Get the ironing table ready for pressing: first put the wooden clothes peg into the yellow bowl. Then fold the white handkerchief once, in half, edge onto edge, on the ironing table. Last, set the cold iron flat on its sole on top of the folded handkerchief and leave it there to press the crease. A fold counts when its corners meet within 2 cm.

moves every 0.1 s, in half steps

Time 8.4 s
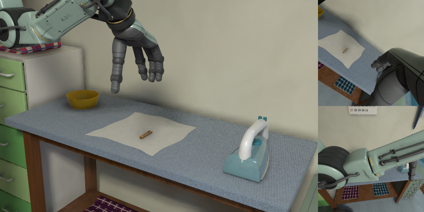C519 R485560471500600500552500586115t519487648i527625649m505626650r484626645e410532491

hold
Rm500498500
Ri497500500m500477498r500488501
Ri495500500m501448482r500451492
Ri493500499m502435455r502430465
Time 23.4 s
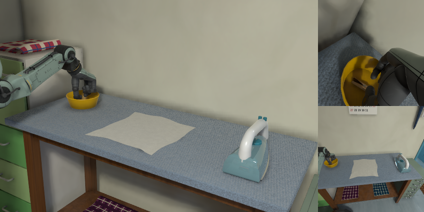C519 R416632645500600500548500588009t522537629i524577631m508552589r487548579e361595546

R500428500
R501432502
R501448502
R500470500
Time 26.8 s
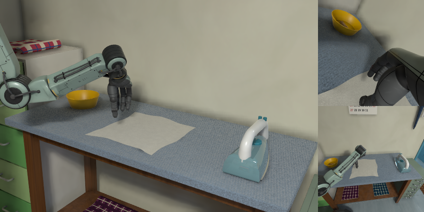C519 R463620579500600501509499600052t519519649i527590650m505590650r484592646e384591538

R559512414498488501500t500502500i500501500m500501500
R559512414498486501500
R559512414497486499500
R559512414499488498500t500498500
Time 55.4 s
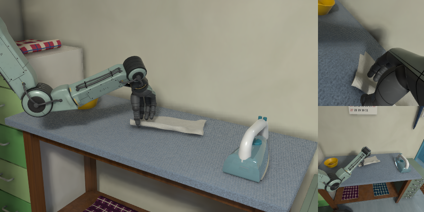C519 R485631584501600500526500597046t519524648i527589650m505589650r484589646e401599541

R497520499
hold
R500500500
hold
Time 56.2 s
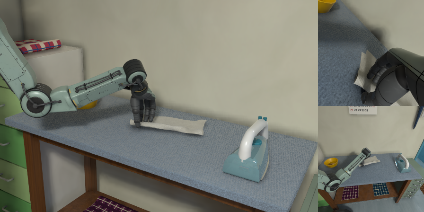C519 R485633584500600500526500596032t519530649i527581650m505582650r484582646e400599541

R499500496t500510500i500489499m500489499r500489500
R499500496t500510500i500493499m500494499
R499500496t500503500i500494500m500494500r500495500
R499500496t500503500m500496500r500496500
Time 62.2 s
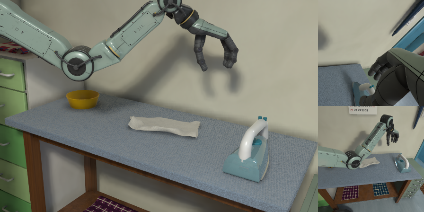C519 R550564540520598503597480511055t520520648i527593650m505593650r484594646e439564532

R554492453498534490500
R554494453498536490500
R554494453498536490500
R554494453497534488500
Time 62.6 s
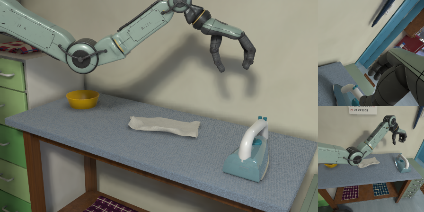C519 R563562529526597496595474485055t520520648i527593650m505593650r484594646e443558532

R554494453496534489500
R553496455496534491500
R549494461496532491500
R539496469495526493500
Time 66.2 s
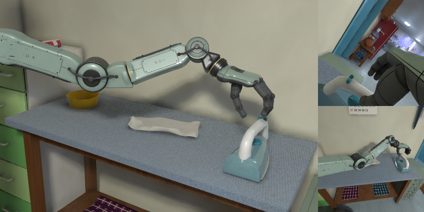C519 R578597516530594484583466455055t520520648i527593650m505593650r484594646e450574534

R514550492
R512546493500502500500
R512542491500502500500
R512538493
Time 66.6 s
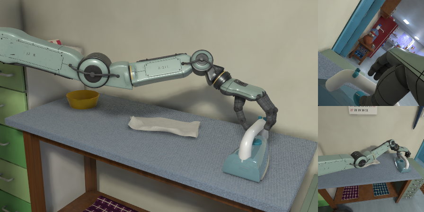C519 R581607514530594483582466454055t520520648i527593650m505593650r484594646e451570534

R510534494
R505520496
hold
hold
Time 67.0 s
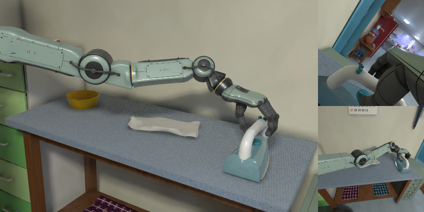C519 R582610513530594483582466454055t520520648i527593650m505593650r484594646e452567534

hold
Rt500502500i500498500m500498500r500498500
Rt500505500i500495500m500495500r500495500
Ri500495500m500495500r500495500
Rt500504500i500494500m500495500r500494500
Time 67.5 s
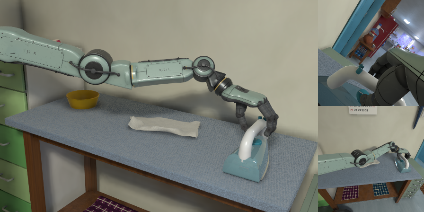C519 R582610514530594483582466454046t520524648i527589650m505589650r484589646e452567534

Rt500504500i500494500m500495500r500494500
Ri500494500m500495500r500494500
Rt500503500i500494500m500495500r500494500
Rt499503500i500494500m500495500r500494500
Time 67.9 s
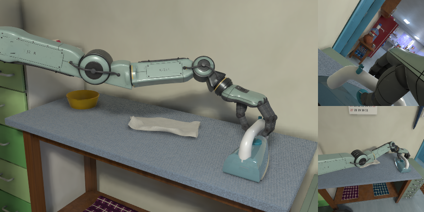C519 R582610514530594483582466454037t520527649i527582650m505583650r484583646e452567534

Rt499504500i500494500m500495500r500494500
Rt500504500i500494500m500495500r500494500
Rt500504500i500494500m500495500r500494500
Rt500504500i500494500m500495500r500494500
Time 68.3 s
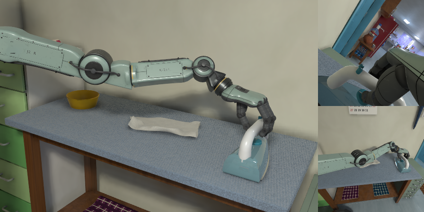C519 R582610514530594483582466454026t519531649i527575650m505577650r484575646e452567534

Rt500504500i500494500m500495500r500494500
Rt500505500i500494500m500494500r500494500
Rt500505500i500499500m500494500r500499499
Rt500505500m500494500r500500499
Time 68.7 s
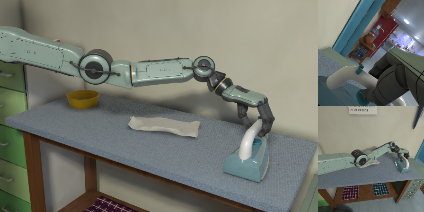C519 R582610513530594483582466454015t520536649i527571651m505569650r484571646e452567534

Rt499500500i500500499m500494500
Rt500499500m500494500
Rt501507498i500494498m500498498
Rt502519494i499488496m501496496r500497499
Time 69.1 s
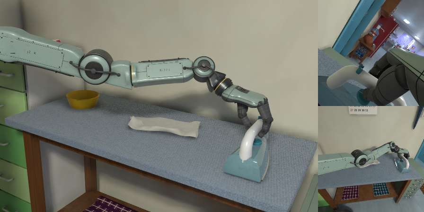C519 R582611513530594483582466454012t519537649i527571650m505566651r484571646e452567534

Rt503529489i499482493m501493495r501496498
Rt503530489i499481493m501491496r501495498
R501490502t503527490
R499472503
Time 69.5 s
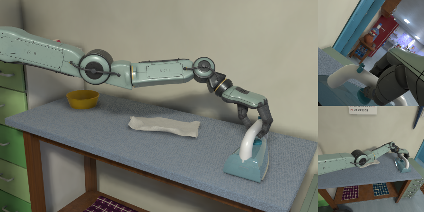C519 R582611513529594483582466454005t520542647i527568650m506564649r484570645e452567534

R497454503500498500500
R495438509499496498500m500494497
R484426515499492498500
R474436526500486500500
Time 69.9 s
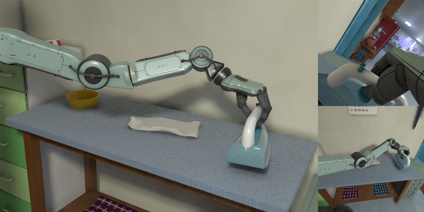C519 R581600516531594485584465458000t520546647i527565649m506560647r484568644e451571534

R468454532500480500500m500498499r500498499
R463464536501476502500
R456468546501472502500t502519493r500497499
R450470552500468500500
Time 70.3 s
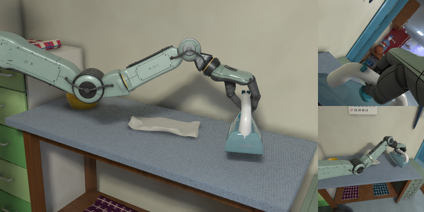C519 R572595525532594490591466475000t520549646i527564648m506559647r484567644e446583534

R445480556500464500500
R446486558501464502500
R446490558501464502500
R446490558503462501500m500501500r500497499
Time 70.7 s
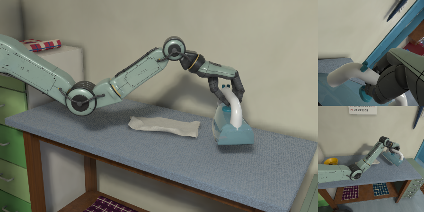C519 R561595538534594499594466500000t520549646i527564648m506559647r484567644e440594534

R445490556503462503500
R445488556501464502500i500485494m500499499
R446488558501464502500
R446490558501462504500
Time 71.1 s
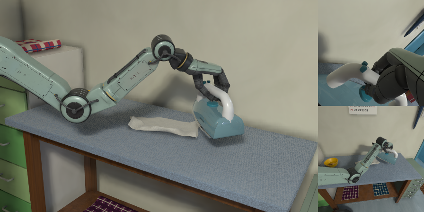C519 R549595551532595508591467526000t520548646i528564648m506560646r484567644e435600534

R447488557501462502500i498486494r500496498
R447490557501464502500
R447490557501464502500
R446490558501464502500
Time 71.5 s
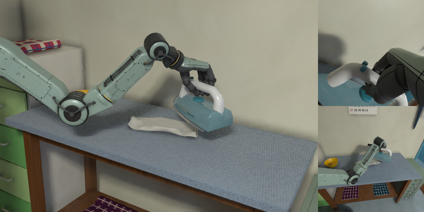C519 R539595562529595515582468547000t520548646i527564648m506559646r484566643e433603535

R446490558501462504500
R448490559501462504500
R448488559501464502500
R448492559501464502500
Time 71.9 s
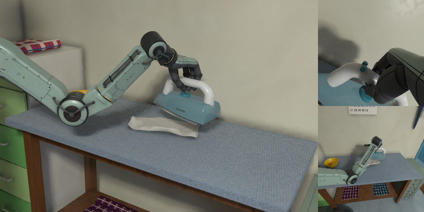C519 R526595577522595522564469570000t520548646i527564648m506559646r484566643e432604537

R449496557501464502500t501518493r501498499
R450500554501466502500
R455508550501468502500
R461514543501472502500
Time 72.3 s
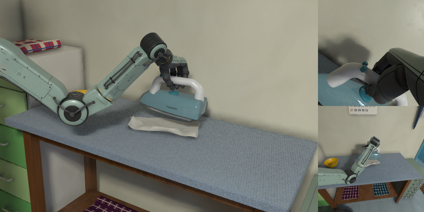C519 R516598589515595526545470584000t520548646i527564648m506559646r484566644e431605540

R468514534501478502500
R475510525501484502500
R485502512
R494494502500498500500
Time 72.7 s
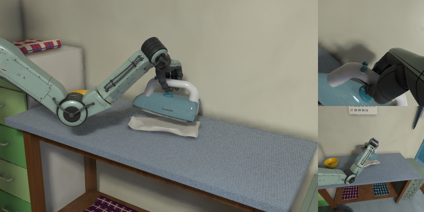C519 R512601593512595528537470588000t520548646i527564648m506559646r484567644e430607542

hold
hold
hold
hold
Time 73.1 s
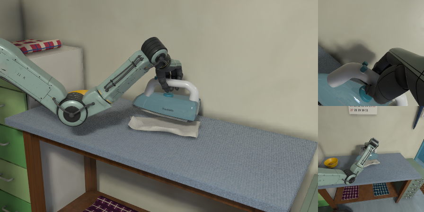C519 R512601593512595528537469588000t519548646i527564648m506559646r484567644e430607542

R497488497
R495488498
hold
hold
hold
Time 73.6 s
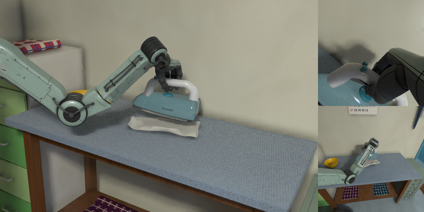C519 R511601593512595528537469588000t519548646i527564648m506559646r484567644e429607542

R497508497497502499500
R497524497499506496500
R497532497499506496500
R497528497499506498500
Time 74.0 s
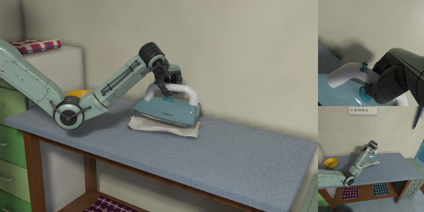C519 R511605593514595527539470587000t519548646i527564648m506559646r484566644e426611542

R497520499499504498500
R497514499
R497510499
R497508499
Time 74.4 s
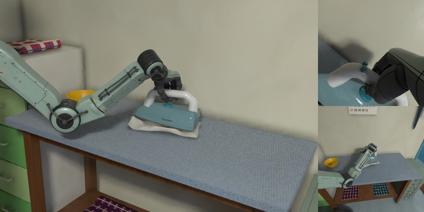C519 R511612593515595527541470586000t519548646i527564648m506559646r484567644e423613542

R497500497
R497494497
R497492499
hold
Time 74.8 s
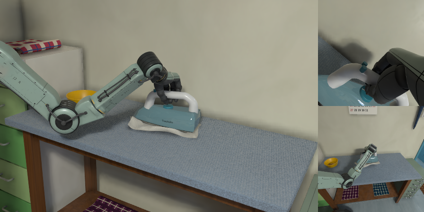C519 R511613593515595527540469586000t519548646i527564648m506559646r484566643e422614541

R500500500t501513495i500489495
Rt500504499i500496499r500499500
R497498499t500499500i500501500m500501500r500501500
hold
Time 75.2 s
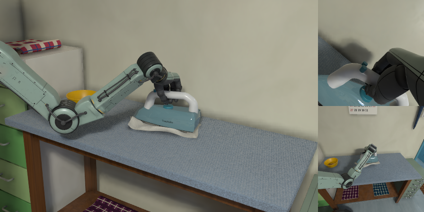C519 R511613593515595527540469586000t519546646i527566649m506560646r484567644e422614541

Rt500500499m500502500r500501500
Rt500500499i500501500m500502500r500502500
Rt500498500i500503500m500504500r500504500
Rt500491502i500509501m500510502r500508501
Rt500483503i500514501m500515503r500512501
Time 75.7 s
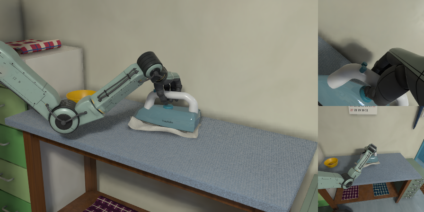C519 R511613593515595526540470586009t519541647i527571649m506567647r484573644e423614542

Rt500483502i500515501m500515502r500512501
Rt501481502i500513501m500516502r500512501
Rt501477501i500512500m500516501r499513501
Rt501476500i500510500m500513501r499511501
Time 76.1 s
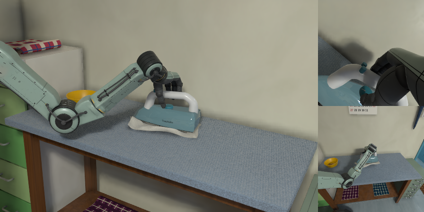C519 R511613593515595526540470586050t520519649i527589650m506588650r484589645e423614542

Rt500491500
Rt499502500
Rt499507501
R499496498
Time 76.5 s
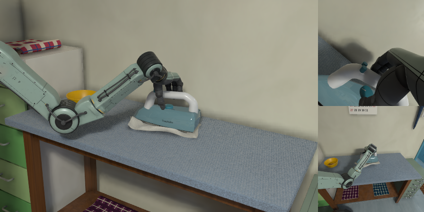C519 R511613593515595526540470586058t519516649i527593650m506593650r483594646e423614541

R498482494t500503500
R494466491
R493456488
R492450486
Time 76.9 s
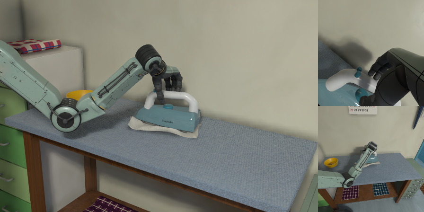C519 R510606591515595526540469586055t519519649i527593650m506593650r483594646e424612541

R493442488
R493438488
R491432488
R492430490
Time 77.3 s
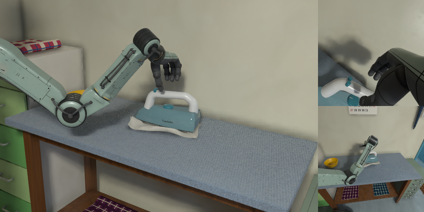C519 R508594588515595526541470586055t519519649i527593650m506593650r483594646e430607540

R494444491
R497462493
R499480496
hold
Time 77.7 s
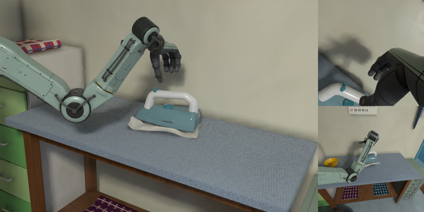C519 R508584587515595526540470586055t519519649i527593650m506593650r483594646e433602539

hold
hold
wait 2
R503502501
hold
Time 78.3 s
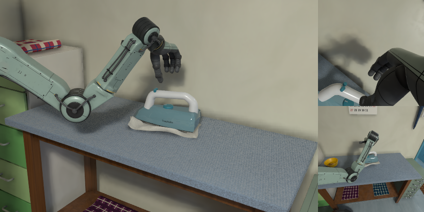C519 R508585587515595526540470586055t519519649i527593650m506593650r483594646e433602539

hold
hold
hold
hold
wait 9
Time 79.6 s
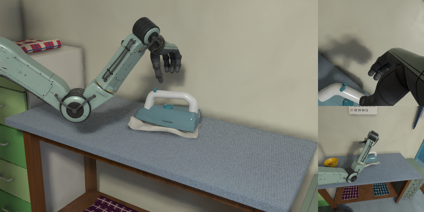C519 R508585587515595526540470586055t519519649i527593650m506593650r483594646e434602539

done
